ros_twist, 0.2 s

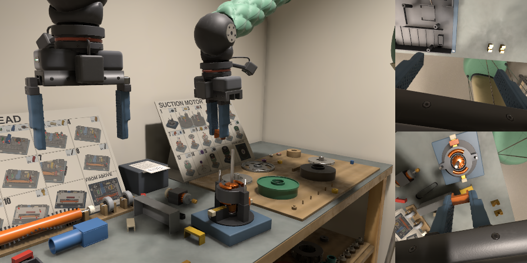R 532 77 1066, 0 -8 -100, -100 3 0, 25. L 456 408 1106, 0 0 -100, 0 -100 0, 110. Base. Camera -29 580 1204, 77 -61 -18, -62 -79 1

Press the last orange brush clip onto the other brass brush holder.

right_twist: {linear: {x: -0.012, y: 0.037, z: -0.169}, angular: {x: 0.02, y: -0.02, z: 0.12}}
right_gripper: {position: 0.000}
left_twist: {linear: {x: 0.000, y: 0.000, z: 0.000}, angular: {x: 0.00, y: 0.00, z: 0.00}}
left_gripper: {position: 0.110}
cmd_vel: {linear: {x: 0.000, y: 0.000}, angular: {z: 0.00}}
